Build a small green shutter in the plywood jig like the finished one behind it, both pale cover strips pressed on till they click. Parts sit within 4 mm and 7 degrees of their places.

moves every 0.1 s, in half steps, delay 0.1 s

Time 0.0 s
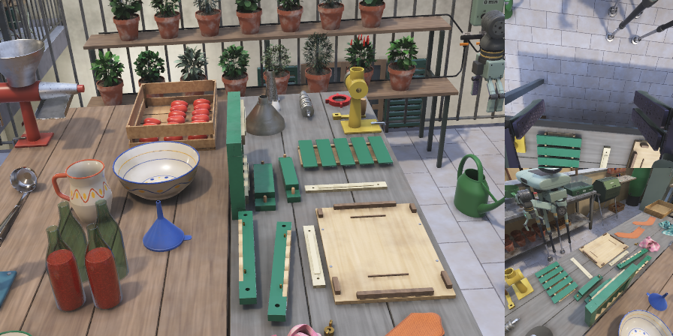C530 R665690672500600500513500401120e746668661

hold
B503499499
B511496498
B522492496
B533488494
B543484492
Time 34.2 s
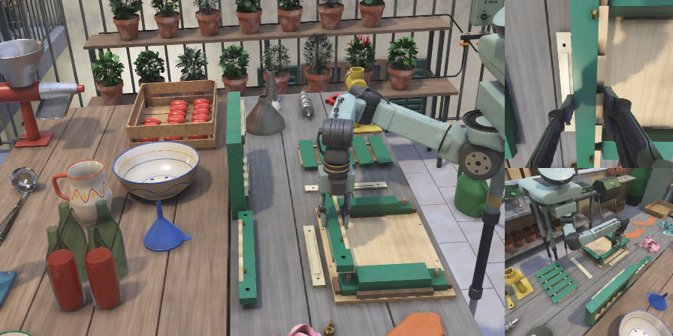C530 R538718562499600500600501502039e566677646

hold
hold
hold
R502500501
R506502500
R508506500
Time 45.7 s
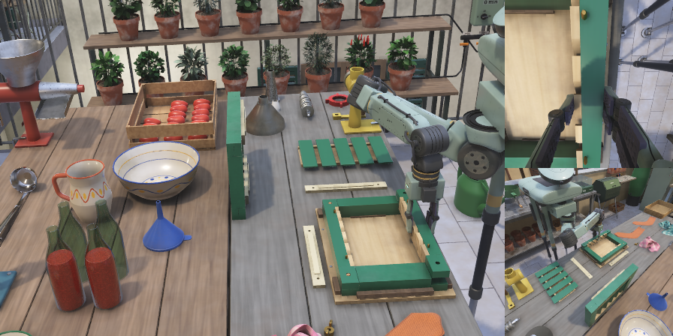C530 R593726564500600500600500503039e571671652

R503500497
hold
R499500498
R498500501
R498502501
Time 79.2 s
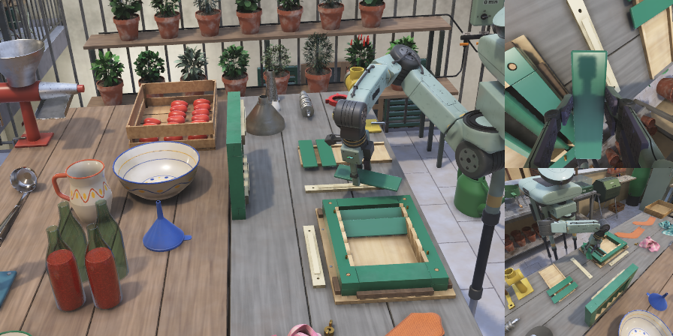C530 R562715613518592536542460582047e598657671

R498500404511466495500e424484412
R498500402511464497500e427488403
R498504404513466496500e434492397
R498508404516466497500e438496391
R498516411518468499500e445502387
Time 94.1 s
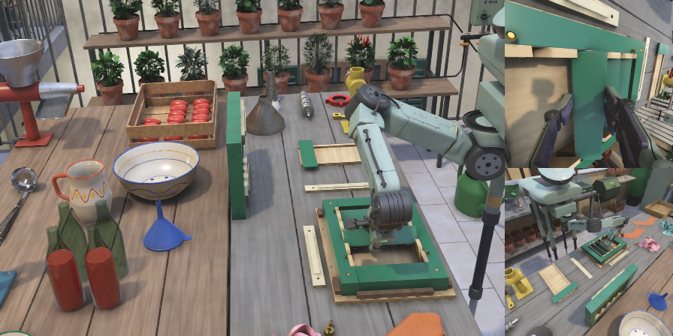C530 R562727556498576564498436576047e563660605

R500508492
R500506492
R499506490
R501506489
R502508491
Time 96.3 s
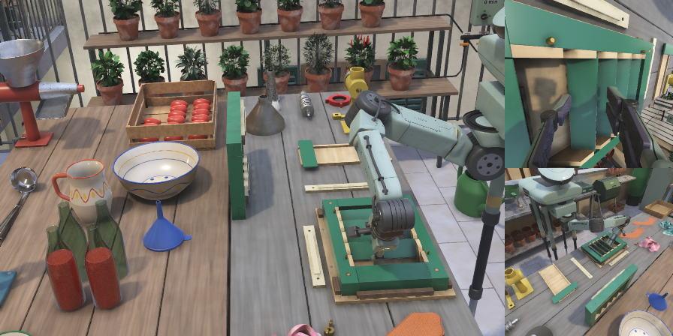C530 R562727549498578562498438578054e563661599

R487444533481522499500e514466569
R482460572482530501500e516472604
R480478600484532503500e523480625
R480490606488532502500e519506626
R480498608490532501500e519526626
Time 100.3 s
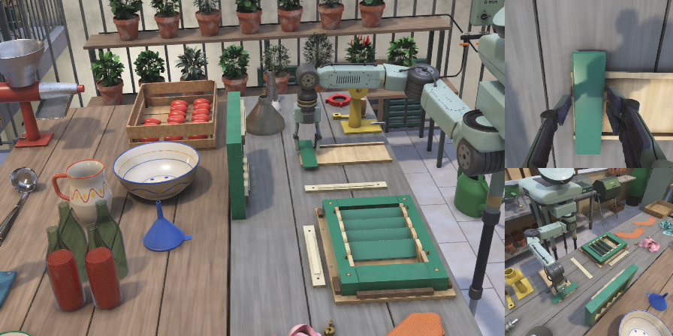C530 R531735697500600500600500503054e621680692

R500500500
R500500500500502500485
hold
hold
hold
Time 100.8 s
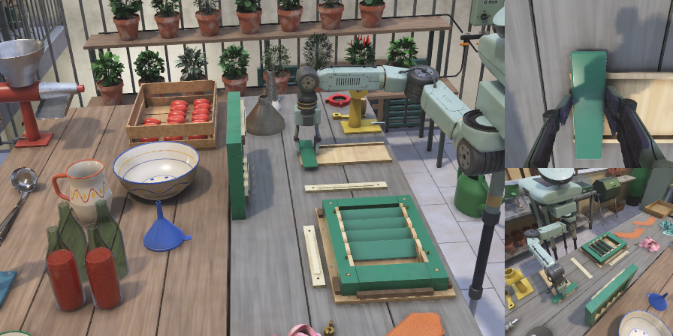C530 R531736697500600500600500502048e621681692

hold
hold
hold
hold
R500474500
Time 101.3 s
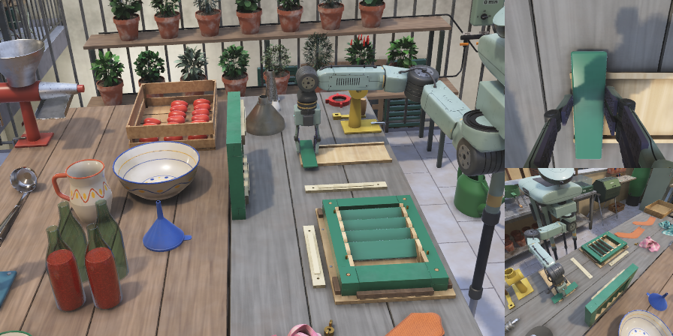C530 R531736697500600500600500502047e621681692

R501444498500498500500
R504420484499494498500e498460488
R508418464499488496500e495452485
R513434433500480492500e495458485
R519454409501474489500e492468488
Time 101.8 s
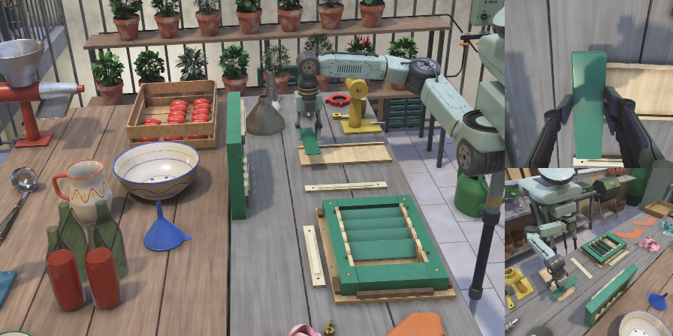C530 R533719691502600500599498510047e621672689

R522472393502468487500e488476489
R523486389502466487500e484480488
R524496391502466487500e480484487
R523500389502468487500e473486485
R523500389505468488500e468486483
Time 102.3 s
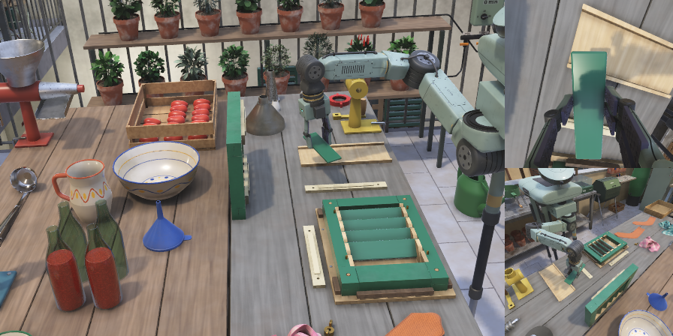C530 R538715666511599505593488535047e618667687

R522500387505466488500e460486479
R524500391505466488500e457486475
R522502391505466488500e449486469
R522500391507468489500e445484464
R523500389507468489500e439482458
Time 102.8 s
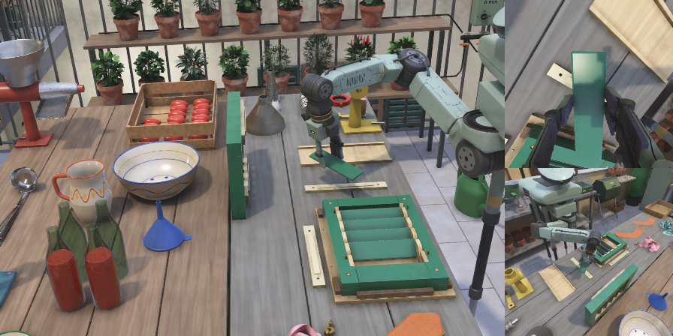C530 R544715637518597515576476560047e608663681

R524500391507468489500e438484452
R523500389508466491500e433484443
R521500389508466491500e433484437
R521498389508466493500e430484427
R523500389510466493500e432486418
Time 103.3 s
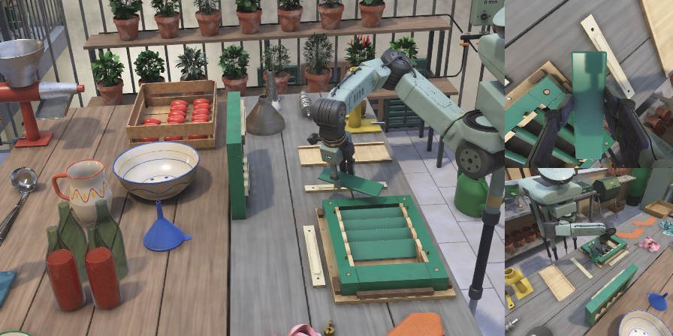C530 R550715609520594529554465577047e591658667

R523500389510466493500e434488411
R522500391511468495500e438490404
R521498389511468495500e442492396
R521500389511466497500e446496391
R522502391511468497500e453500387
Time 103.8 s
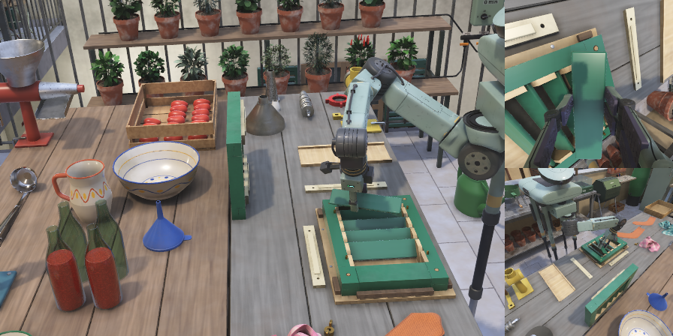C530 R556715578513588545524453585047e572655637

R521504396511468497500e461502384
R520508400512470498500e469508382
R517516405516470499500e478506379
R515524418518476499500e493500385
R511530445516482499500e502498408
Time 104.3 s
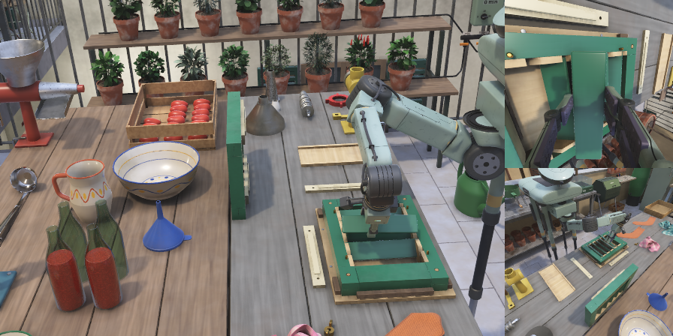C530 R561717555502582557503442582047e565656612

R506530471513490500500e503502441
R501520489509496502500e502502470
hold
R500502500
hold
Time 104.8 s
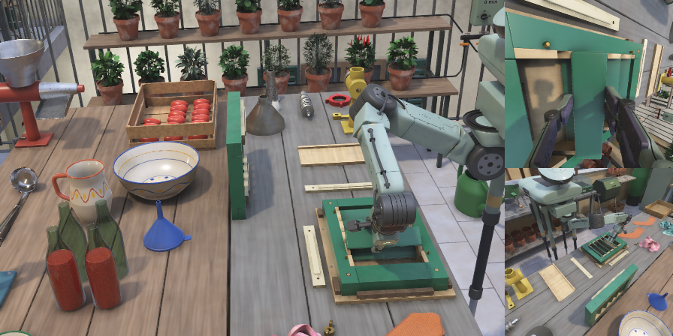C530 R562722549498576565498435576047e565656598

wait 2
R499500498
R501504496
R500506494
R500508494
R500508494
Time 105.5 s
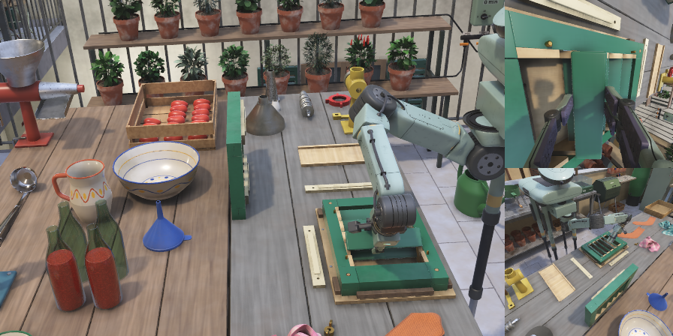C530 R562723548498576564498436576047e565657597

R502508491
R502508491
R500508492
R500506492
R500506492
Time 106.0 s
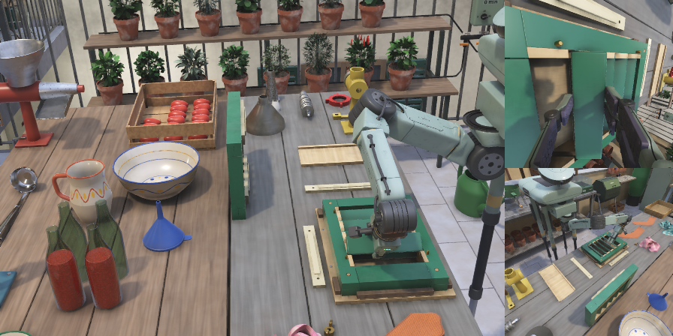C530 R562725546498576564498436576047e564659594

R500506492
R500508492
R500506494
R501504496
hold
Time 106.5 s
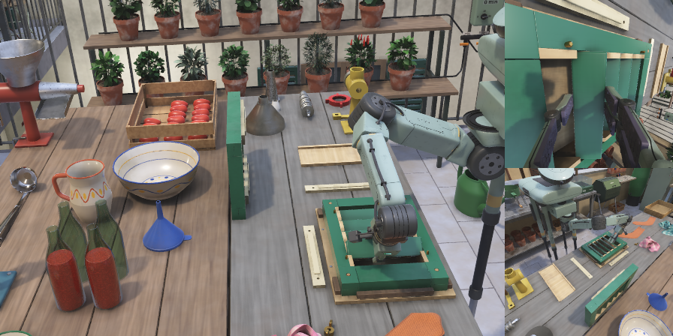C530 R562727544498576564498436576047e564661593

hold
hold
R500500500500500500510
R500500500500500500507
hold
hold
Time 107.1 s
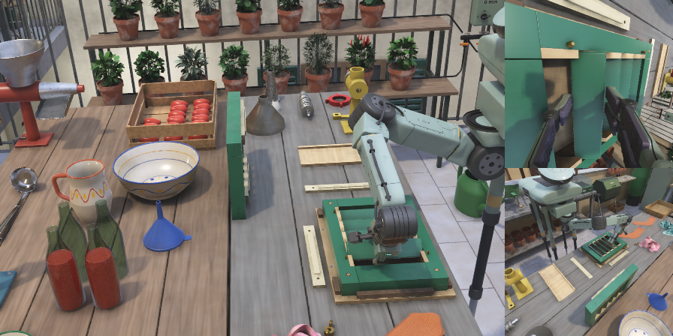C530 R562727544498577564498436576053e564661593

hold
hold
R500480485494500500500e507486496
R500460473489500499500e512478498
R500446485484500501500e513470521
R498448513479500500488e510466555
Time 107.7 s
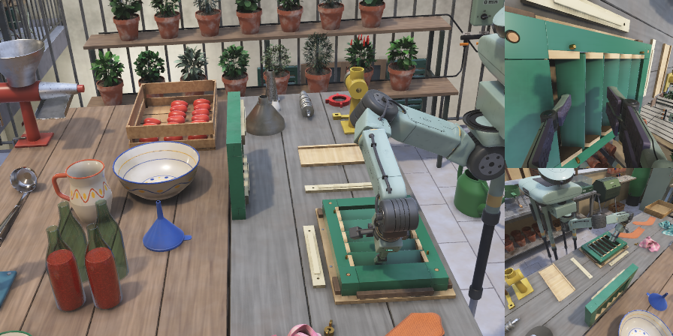C530 R562721540498581559498441581054e566657593

R493458554477500499500e509468600
R490474586477500499500e500498632
R488488606479500498500e503514649
R489496610481500499500e516514645
R492498611483500499500e532510641
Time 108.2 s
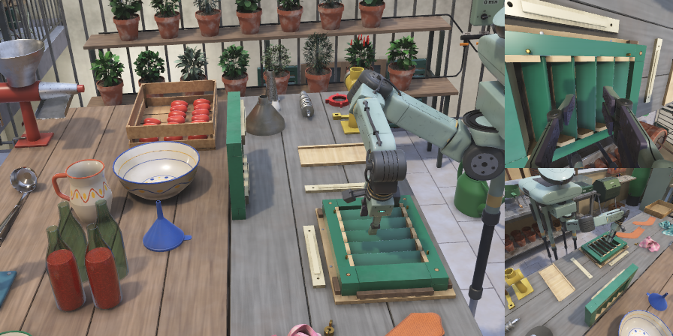C530 R560714561498591542498458591042e568655626

R492500611483500499500e541516638
R489500610485502498500e550524631
R489502608485502498500e558530625
R489500610485500498500e574526620
R491500609483500499500e582528613
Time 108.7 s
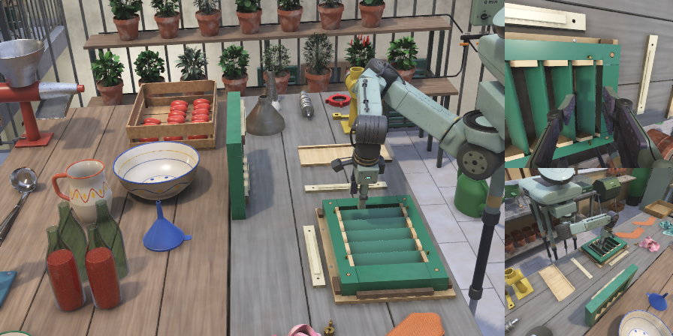C530 R557714587499596529498471596042e578660654

R491500609483500499500e585538604
R490502612483500499500e589544594
R489502610485500498500e593538581
R491504609485502498500e602520568
R490510605485502500500e600514554
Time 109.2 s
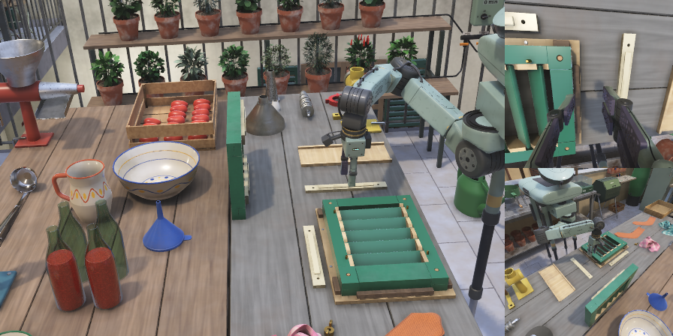C530 R555715615500599513497487599042e601669680

R491516601485500500500e587530547
R492534590487500500500e570544539
R492548578489500499500e565526529
R495554552494500500500e546512515
R499546523e521512508
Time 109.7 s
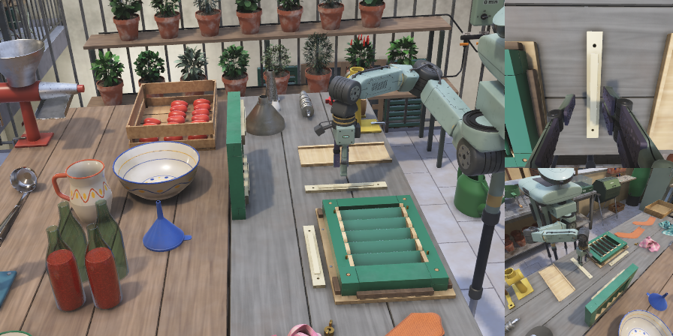C530 R553722638500600501498499600042e622677691

R499530504500500500500e506512505
hold
R500500500
hold
R502502499
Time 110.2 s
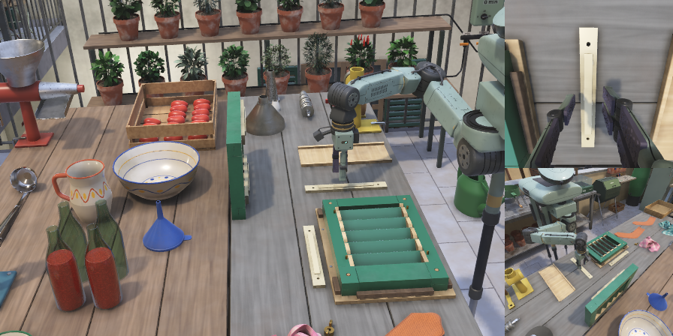C530 R553728640500600500498500600042e625678692

R508514500
R515526500
R519536501
R517540501e517518507
R511538501e512516507
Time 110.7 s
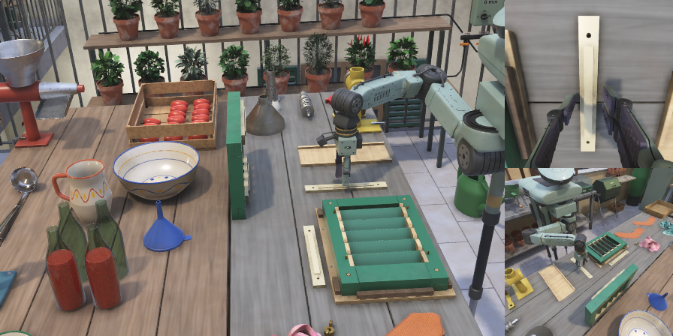C530 R556734640500600500498500600042e628682694

R504528499e503512503
R501518498e501508502
hold
hold
R500498500500500500479
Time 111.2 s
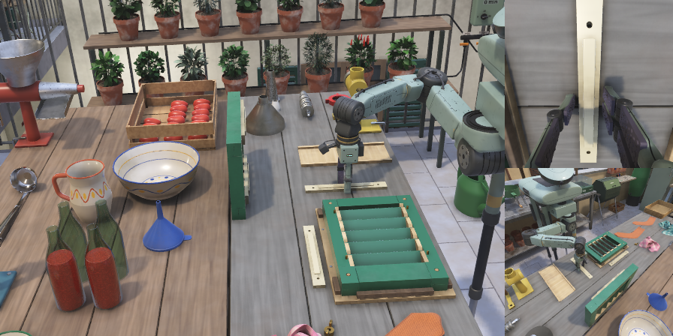C530 R557738640500600500498500600042e628684694

hold
hold
hold
hold
hold
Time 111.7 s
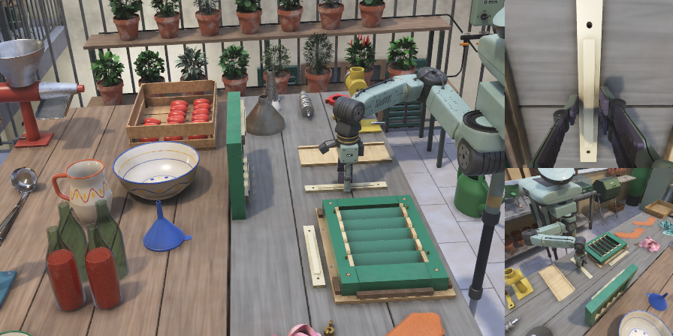C530 R557738640500600500498500600029e628684694

hold
hold
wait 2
R501474502
R500446500
R498418494500504500500e497456490
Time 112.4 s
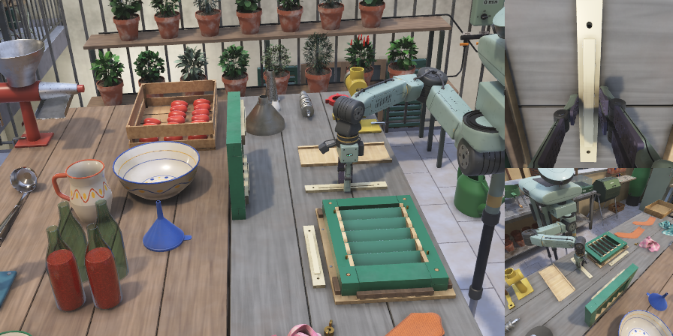C530 R557737640500600500498500600029e628683694

R497408482500510500500e489444484
R492420465500522500500e477442480
R491446448500530500500e466450477
R487464437500536500500e461452474
R487478435498538501500e462456472
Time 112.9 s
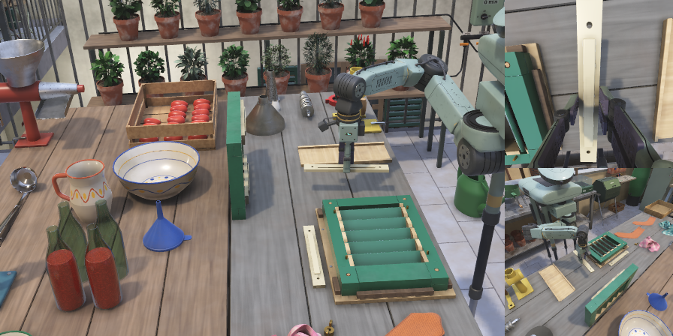C530 R555717633500600500512500599029e624670690

R487486435498538501500e457472473
R487492437498538501500e448494480
R489496436500538500500e448496478
R489498436500538500500e445498477
R489498434500538500500e442502474
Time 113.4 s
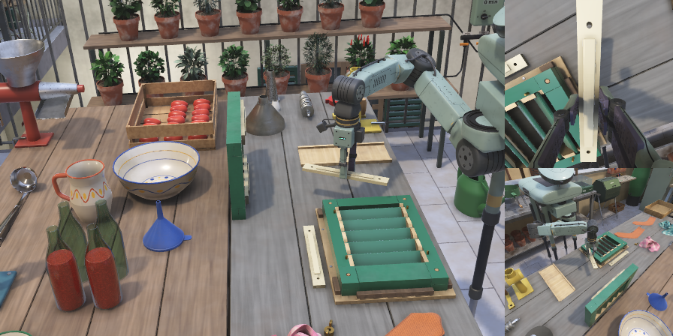C530 R552714617500600500544500590029e612664683

R487498435498538501500e445498470
R487502437498538501500e445506470
R487500437498538501500e446502466
R489500434500538500500e447498462
R489500434500538500500e444504460
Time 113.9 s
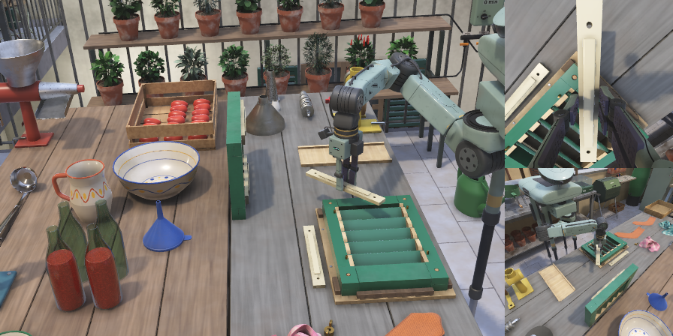C530 R549714599500600500574500568029e595664673

R489500434500538500500e448502459
R487500435498538501500e450506459
R487502435498538501500e449510457
R489504434498538501500
R487506435500538500500e458498450
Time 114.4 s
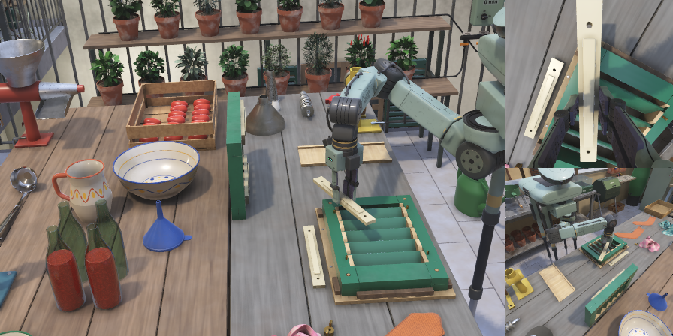C530 R546714584500600500590500543029e584665665

R487506437501538502500e455510449
R488514439500538500500
R490520440498536501500
R493528454498526501500
R496530472501516502500
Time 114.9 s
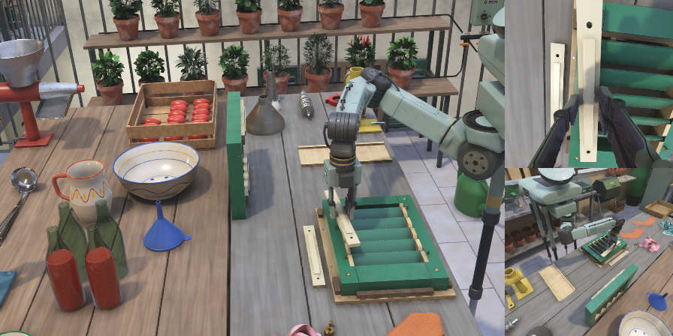C530 R543717566500600500600500508029e573666650

R497522489500508500500
R499508496
R500500500
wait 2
R500502500
R500506500
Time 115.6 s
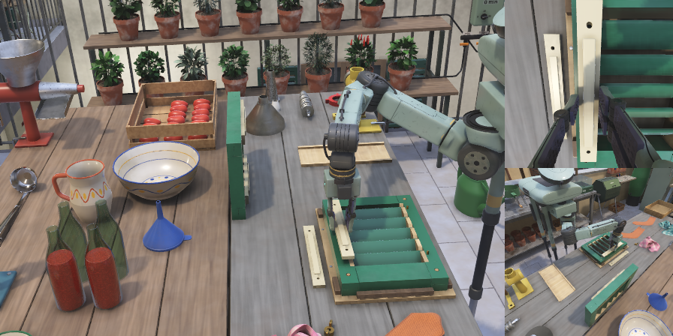C530 R542721564500600500600500503029e571667649

R500508500
R502510499
R502510499
R500512500
R500512500
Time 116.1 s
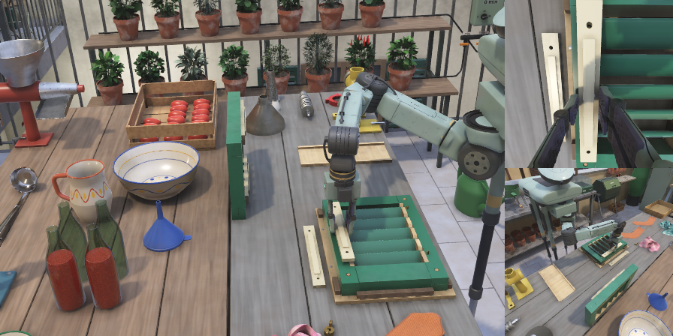C530 R542723564500600500600500503029e571668649

R501516502
R500512500
R500508500
R500512500
R501514502
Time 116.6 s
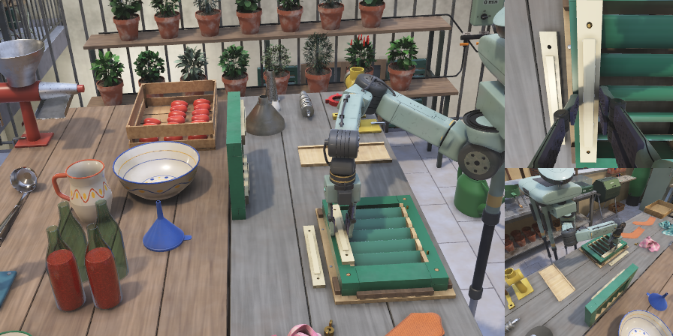C530 R542725564500600500600500503029e571669649

Re503498503
hold
hold
hold
R501508502
R501504502500500500510
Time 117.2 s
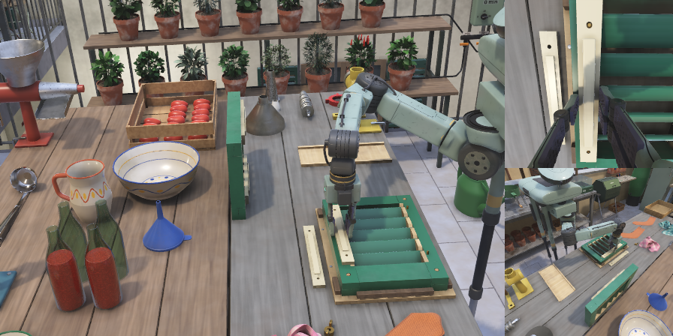C530 R542725564500600500600500503029e571668649

R501502502500500500508
hold
hold
hold
hold
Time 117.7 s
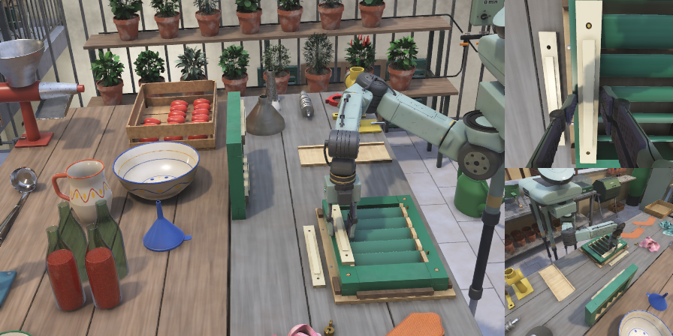C530 R542726564500600500600500503037e571669650

R500478500
R496456499
R480448498
R461454495e496482478
R436476494e487492470
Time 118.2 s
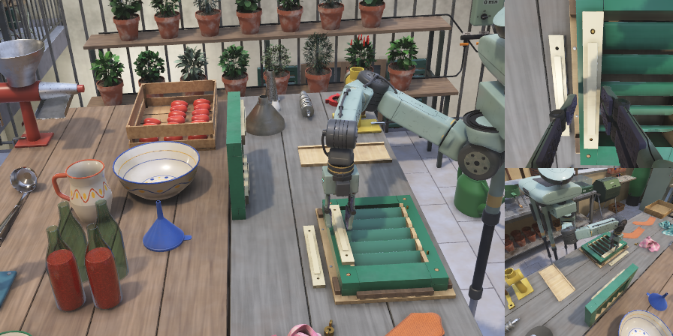C530 R540718564500600500600500503037e571666648

R423500494e480506466
R434536495e475526474
R455558495500500500500e479534485
R476560497e486530496
R491546498e494520502
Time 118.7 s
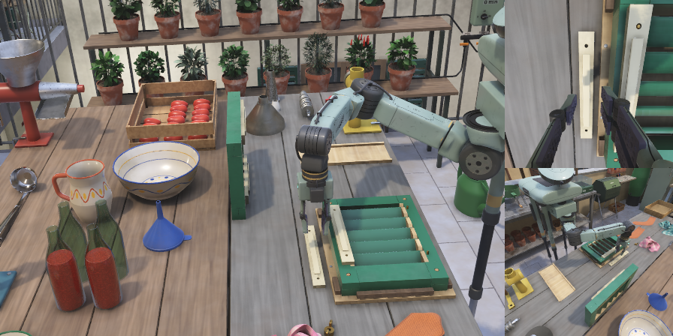C530 R525723562501600500600499503037e567669642

R498526501
hold
R500500500
hold
R499502498
R499518490
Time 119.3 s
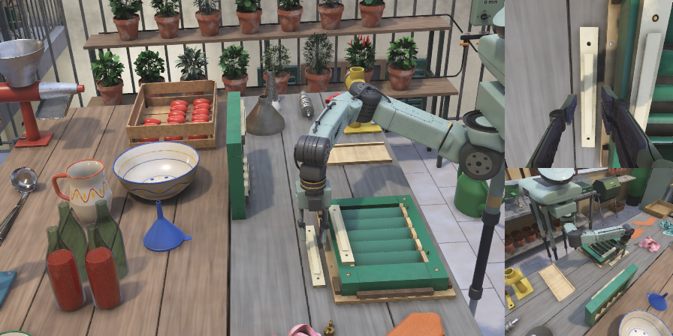C530 R524728562500600500600500503037e566672642

R499536482
R499542482
R498540486
R500530492
R499524496e498504499
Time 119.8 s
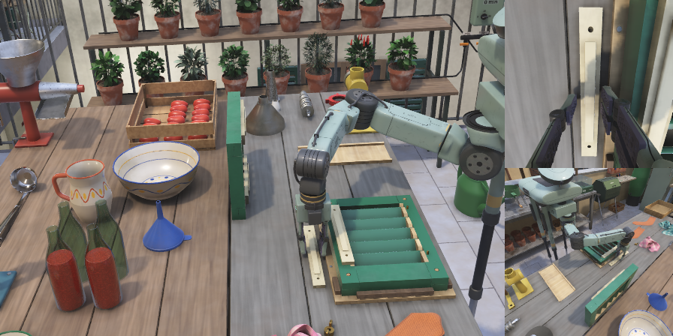C530 R524737558500600500600500503037e563677640

R500514500
hold
hold
R500500500500502500484
hold
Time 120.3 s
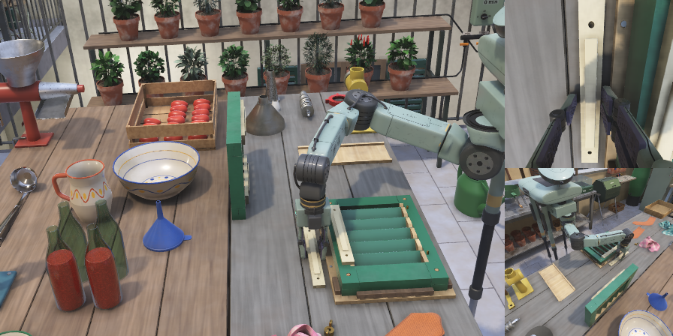C530 R524739558500600500600500502037e563677640

R500500500500500500500
hold
hold
hold
hold
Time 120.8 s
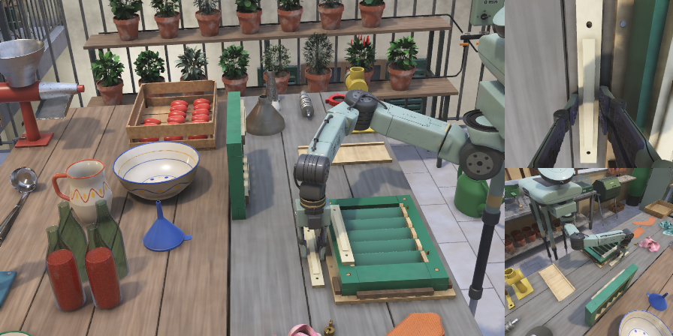C530 R524739558500600500600500502029e563677640

hold
R500472500
R502444499
R509416502e511460497
R520406502e516452499
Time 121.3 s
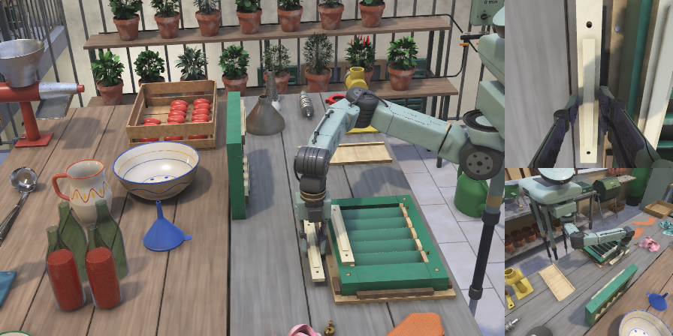C530 R524731558500600500600500502029e564675639

R548418507e522454512
R578438508e526462525
R601462509e529470535
R609480509e522494537
R614492510e512514534
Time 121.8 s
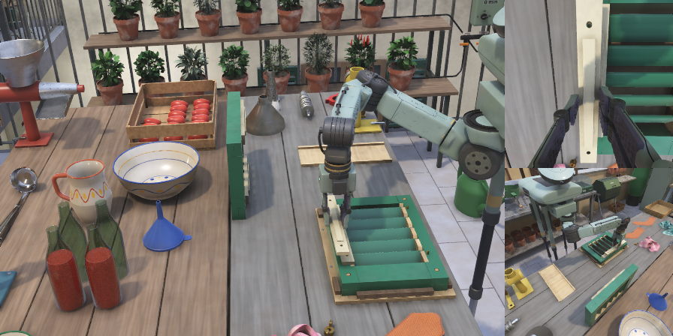C530 R541715560499600500600501502029e570664644

R610498511
R612500510
R612502510e519490521
R612504510e518486518
R603508509e514488512
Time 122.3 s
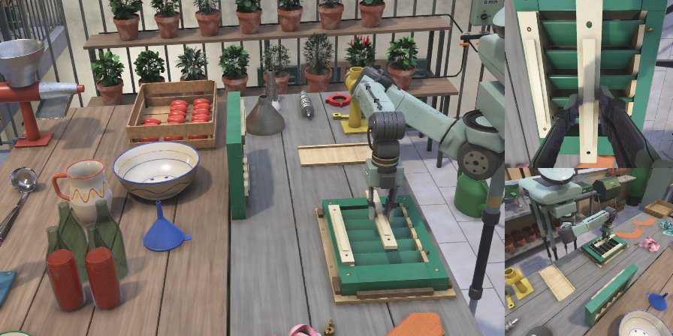C530 R570714563499600500600501502029e574665652

R598516508e497510505
R590524508e485530498
R564532506
R540536502
R519524501
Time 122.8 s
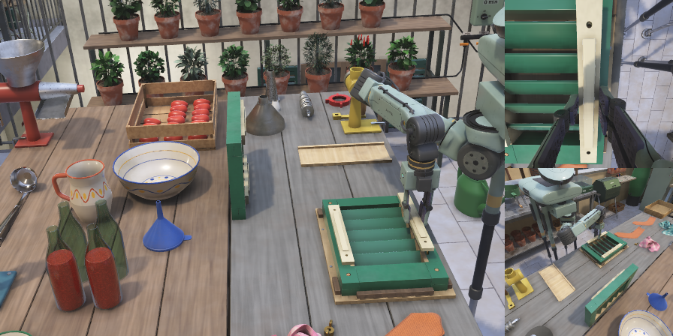C530 R591719565500600500600500502029e574667653

R506510500
hold
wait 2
R500502500
R500506500
R500510500
